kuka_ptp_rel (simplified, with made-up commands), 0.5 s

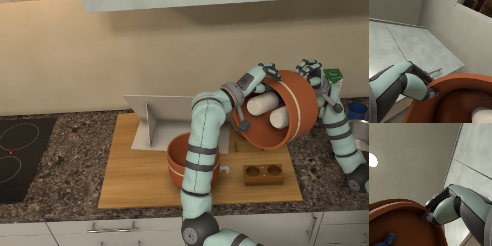R joints 57 3 10 92 136 -55 -26, 459 -57 557, -10 97 24, 14 -22 96, 3, tips 11 29 104, 17 43 104, 4 46 102. L joints 74 41 -10 89 138 -62 -4, 444 36 591, 3 -89 -45, -9 45 -89, 1, tips 12 -31 105, 18 -43 105, 2 -45 105. Torso joints 344. Base. Camera -124 566 1127, 68 -32 -66, -48 -87 -7

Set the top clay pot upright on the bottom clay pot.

R: PTP_REL {A1 -2.85, A2 -4.48, A3 1.65, A4 2.14, A5 -0.14, A6 1.72, A7 -3.52}
R: GRIP(0.0)
L: PTP_REL {A1 5.06, A2 0.87, A3 -3.41, A4 -4.35, A5 2.15, A6 -5.53, A7 2.53}
L: GRIP(0.0)
L: SET_middle({middle_x -0.4, middle_y -1.6, middle_z 0.8})
